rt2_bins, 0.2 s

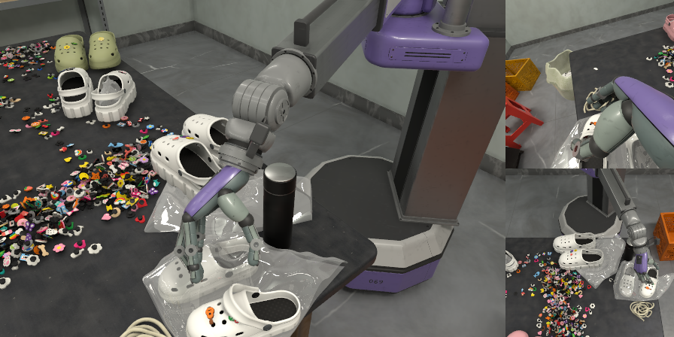R 406 856 157, -35 61 -71, 93 28 -22, 65, tips 15 8 122, 21 88 123, 4 87 123, -13 88 120, -28 88 105. Camera 328 1204 591, 9 -79 -61, -99 -11 0

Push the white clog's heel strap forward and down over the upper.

0 124 125 140 134 115 128 25 128 123 128 128 133 127 128 134 128 128 134 128 128 131 127
